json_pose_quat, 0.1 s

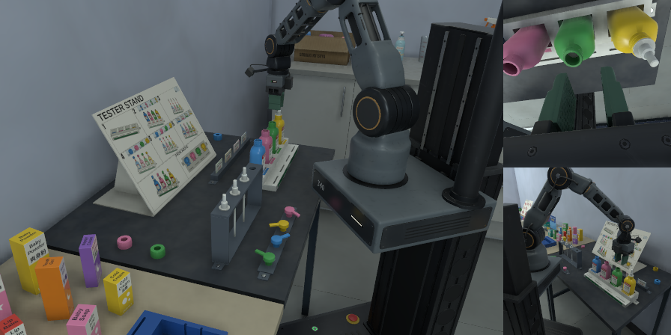R 151 -446 197, 1 0 -100, -58 -82 0, 30. Base. Camera 662 788 609, -30 -85 -44, -95 32 2
{"arm": {"position": [0.151, -0.446, 0.197], "rotation": [0.000, -0.953, 0.303, -0.003], "gripper": 0.030}, "base": [0.000, 0.000, 0.000]}

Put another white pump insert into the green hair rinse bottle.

{"arm": {"position": [0.179, -0.400, 0.196], "rotation": [0.002, -0.953, 0.303, -0.003]}}
